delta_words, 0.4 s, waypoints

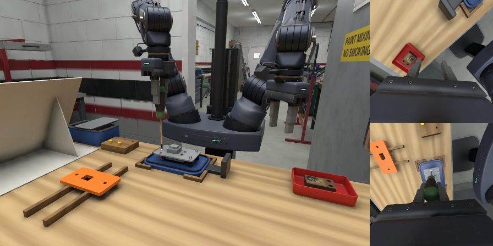R -75 109 641, 1 100 0, 49 0 87, 29. L 267 166 555, 0 100 0, -27 0 96, 52. Base. Camera 1198, 0 28 96, 100 -1 0

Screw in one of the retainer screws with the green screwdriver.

R up 8 ccw 35 close 29 L right 0 B500500500
